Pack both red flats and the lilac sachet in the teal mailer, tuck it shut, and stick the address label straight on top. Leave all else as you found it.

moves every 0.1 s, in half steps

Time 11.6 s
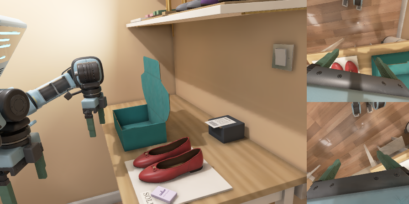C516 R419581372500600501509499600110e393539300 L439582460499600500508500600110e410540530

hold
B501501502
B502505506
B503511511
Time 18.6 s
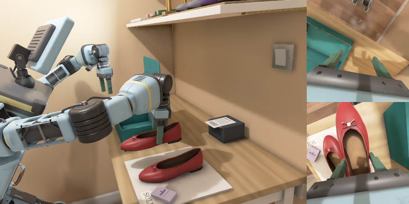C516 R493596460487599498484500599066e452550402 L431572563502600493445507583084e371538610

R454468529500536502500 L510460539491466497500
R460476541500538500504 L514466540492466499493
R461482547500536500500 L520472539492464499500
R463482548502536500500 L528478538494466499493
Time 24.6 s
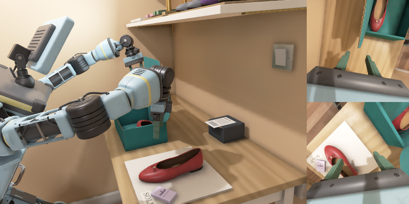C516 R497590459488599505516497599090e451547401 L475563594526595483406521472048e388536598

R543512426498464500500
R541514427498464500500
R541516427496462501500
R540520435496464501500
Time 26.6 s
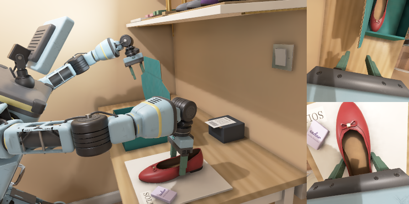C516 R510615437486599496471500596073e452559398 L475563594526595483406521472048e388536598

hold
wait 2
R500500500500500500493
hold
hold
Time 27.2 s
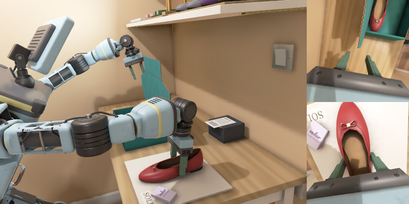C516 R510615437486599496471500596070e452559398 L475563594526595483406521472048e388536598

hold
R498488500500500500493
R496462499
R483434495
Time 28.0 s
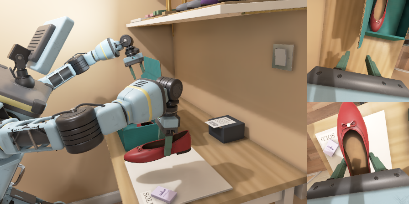C516 R498595438487599497481500598066e448551390 L475563594526595483406521472048e388536598

R452472556500534500504
R460484567500536502500e502484516
R462488571500538502500
R464488570500538500500
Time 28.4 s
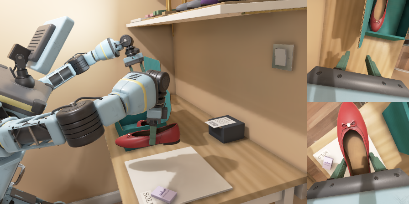C516 R490592452486599501509500600066e449547392 L475563594526595483406521472048e388536598

R464488570500536500500
R464486570500536500500
R464488570500538500500
R464488568500538500500
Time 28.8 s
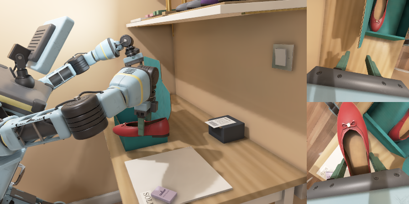C516 R482589467487599504535501593066e450545398 L475563594526595483406521472048e388536598

R466490568500536500500e503482534
R468490570502538500500e504480540
R469492572502538500500e504484542
R471496573500536500500e503486546
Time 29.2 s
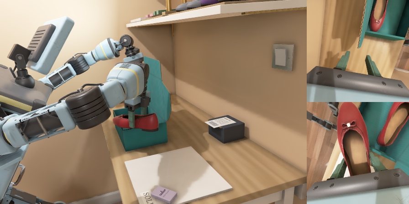C516 R475588483489599508560500580066e451542406 L475562594526595483406521472048e389536598

R475500575500536500500
R477502574500538500500
R477500574500538500500
R477502574500538500500
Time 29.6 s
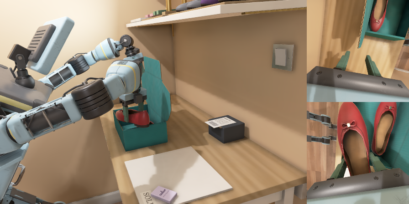C516 R470588499491599511580501561066e451540418 L475563594526595483406521472048e389536598

R477504574502538500500
R479502572502536500500
R479502570500534500500
R481502562500530500500e488486554
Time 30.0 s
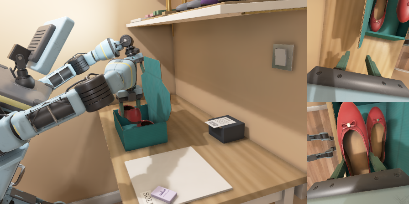C516 R465589514494599513593501538066e450539431 L475563594526595483406521472048e389536598

R485502549500524500500
R492500530502516500500
R498500512
hold
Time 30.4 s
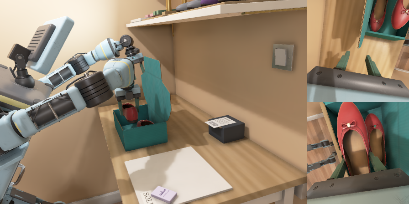C516 R464589520496599514596500528066e448537437 L475563594526595483406521472048e388536598

hold
hold
R498524500499500504500
R500550502497500507500
R500568502499500506500
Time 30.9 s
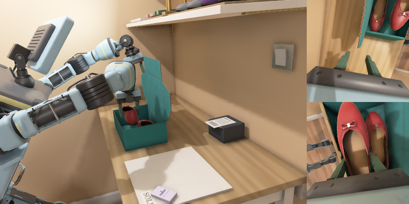C516 R463594520493599513596503528066e449540438 L475563594526595483406521472048e388536598

R500572502499500506500
R500574500
R500570500
R500558500
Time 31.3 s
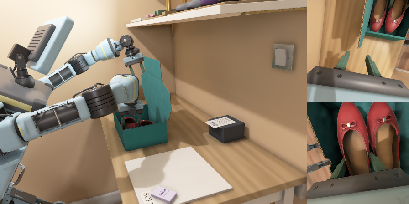C516 R463610520491599512596506528066e451549438 L475563594526595483406521472048e388536598

R500546498500500500513
R498524500
hold
R500500500
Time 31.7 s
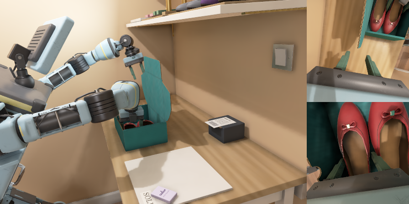C516 R463616520491599512596506528079e452552438 L475563594526595483406521472048e388536598

hold
hold
R502474500
R502446500
R502420498e491454495
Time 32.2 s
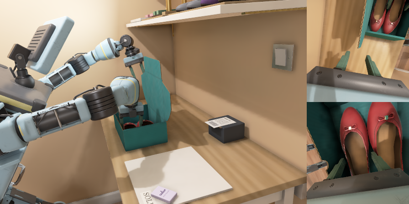C516 R463609520490599512596506528079e451549438 L475563594526595483406521472048e388536598

R500408490
R506404475500498500500
R514414457500494500500
R521444430500488498500
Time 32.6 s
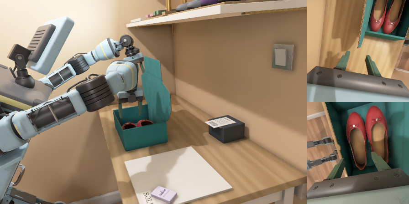C516 R466589513491599512595505531079e450539433 L475563594526595483406521472048e389536598

R526476409502484498500
R530494396502484500500
R530498394500484500500e500502411
R530498396500484500500e495502414
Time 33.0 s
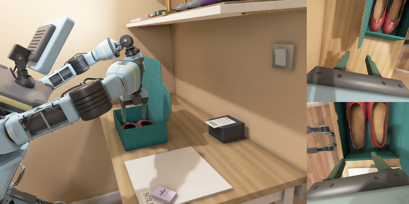C516 R472588491490599512590504543079e451539414 L475563594526595483406521472048e389536598

R529498398500482500490e491506418
R530500396500482498500
R530504396500484498500
R528512396500484500500
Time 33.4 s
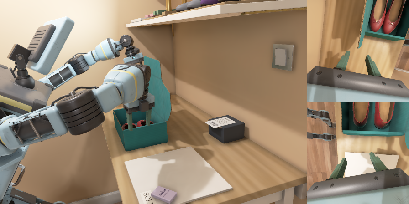C516 R479588469490599511584503554069e449541397 L475563594526595483406521472048e389536598

R527520399500484500500
R529522398500484498500e478516435
R529522400500484498500
R527522399500484500500
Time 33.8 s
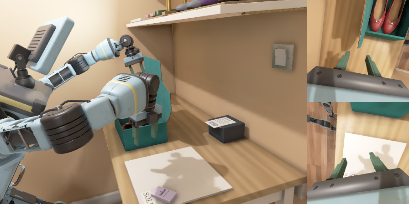C516 R485593447489599510577502564069e444546382 L475563594526595483406521472048e389536598

R527524399500484500500
R527522399500482498500
R527524399500482498500
R527524399500484498500e473514460
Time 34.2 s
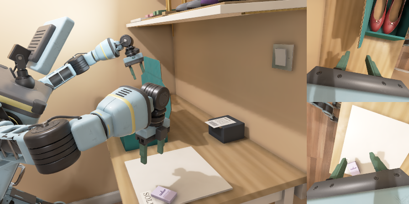C516 R490598425489599509568501573069e439551371 L475563594526595483406521472048e389536598

R529524400500484498500e477510467
R528528409500484500500e482510476
R526536419500486500500
R523542450500490498500
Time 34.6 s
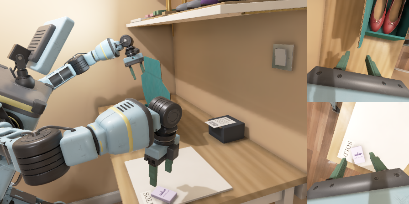C516 R496605406488599509560500580069e435554365 L475563594526595483406521472048e388536598

R517544477500494498500
R510528496
hold
R500500502
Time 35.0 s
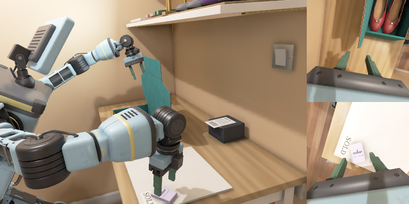C516 R498610405489599508559500581069e435556365 L475563594526595483406521472048e389536598

hold
R500504500
R498518502
R495534505
R493540505
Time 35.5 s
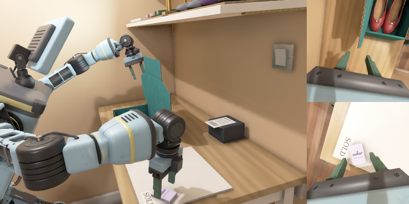C516 R498613405489599508559500581069e435558365 L475563594526595483406521472048e389536598

R494534503
R498520500
R500506500
hold
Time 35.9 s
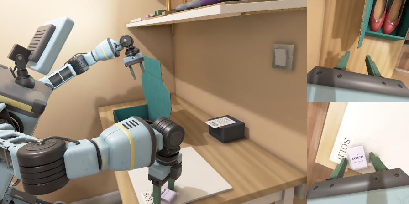C516 R497618406489599508559500581069e435559365 L475563594526595483406521472048e389536598

R500500500500500500478
hold
hold
hold
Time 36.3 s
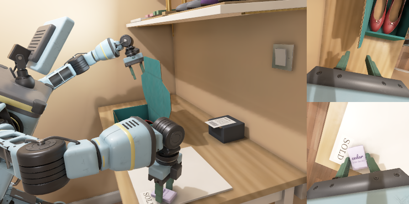C516 R497618406489599508559500581047e435559365 L475563594526595483406521472048e389536598

hold
hold
R500500500500500500497
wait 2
R500500500500500500497
hold
R500500500500500500497
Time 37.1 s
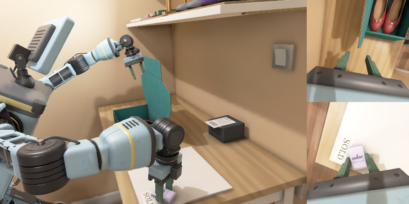C516 R497618406489599508559500581043e435559365 L475563594526595483406521472048e389536598

R499486504
R497462509500500500497
R494442525
R488438551500500500497
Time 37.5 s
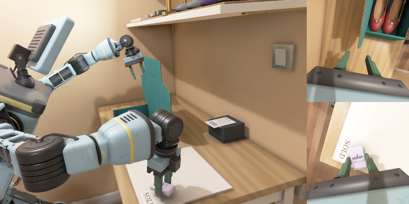C516 R496611408489599508559500581041e435557365 L475563594526595483406521472048e389536598

R481444576e518474526
R478456591500498500497e521470533
R477464599
R477468599
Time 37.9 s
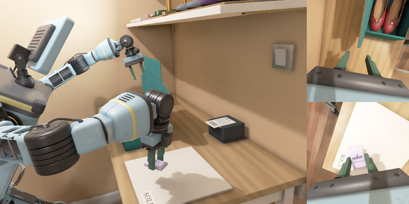C516 R492601426489599508558500581040e439552372 L475563594526595483406520472048e389537598

R477464599500500502497
R475468599
R475468601
R477468601e521472559
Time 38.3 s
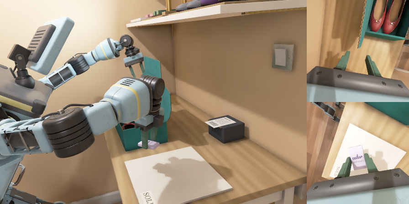C516 R486594448488599508558500581039e445548383 L475563594526595483406521472048e389536598

R479470600
R479476602
R482486604
R486494605
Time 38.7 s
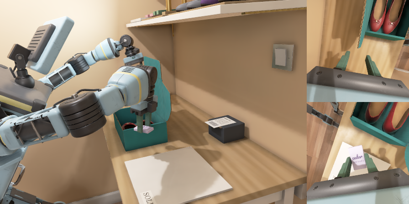C516 R482589470488599508558501581039e450543399 L475563594526595483406521472048e388536598

R488498605
R488500607e509490594
R488500607
R488500607
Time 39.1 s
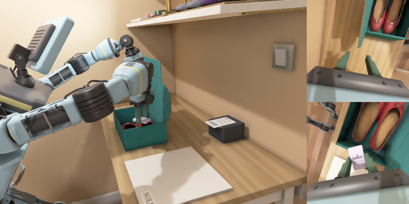C516 R479588493488599508558500581039e452542420 L475563594526595483406521472048e388536598

R486508605
R484514606
R481524600
R480534590
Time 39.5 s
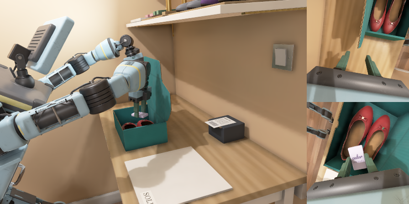C516 R475591516488599508558501581039e449544442 L475563594526595483406521472048e388536598

R479536576
R483532559
R489520536
R496510515
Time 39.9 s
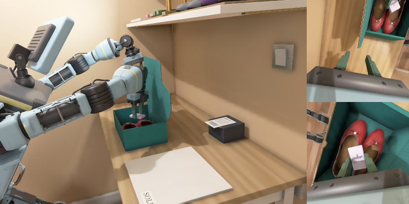C516 R472598529488599508558500581039e445548454 L475563594526595483406521472048e388536598

hold
R500500500
hold
R500512500
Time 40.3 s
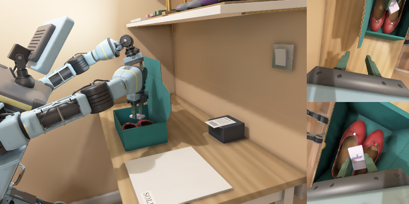C516 R472598529488599508558500581039e445549455 L475563594526595483406521472048e388536598

R502536500
R502552500
R500552500
R500536502500500500520
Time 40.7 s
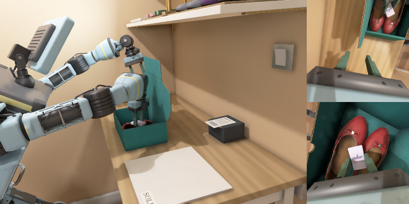C516 R472608529488599508558500581039e446553454 L475563594526595483406521472048e388536598

R500516500
hold
hold
R500502500
hold
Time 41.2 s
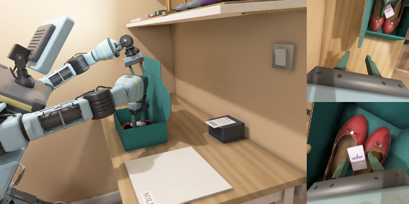C516 R472609529488599508558500581060e446554454 L475563594526595483406521472048e388536598

hold
R502476500
R501448496502502500500
R504426485504504501500e501456478
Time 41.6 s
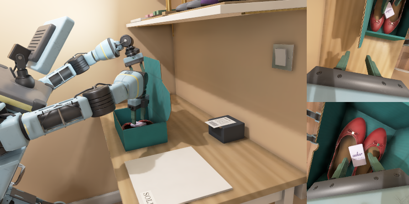C516 R472602528488599509559499581059e446552454 L475563594526595483406521472048e388536598

R509420468507506503500
R514422449513512504500
R518430432519516505500
R521436424521518507500
